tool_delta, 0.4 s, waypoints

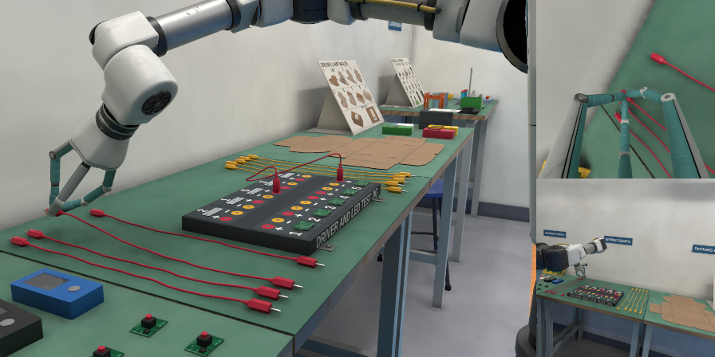R -351 256 802, -61 72 32, 64 69 -34, 3, tips 0 -5 197, 9 3 198, -9 3 198. Base. Camera 1102, 0 25 97, 100 -1 0

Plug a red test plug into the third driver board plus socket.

R502495493499501500497t500503499i489496496m512496496
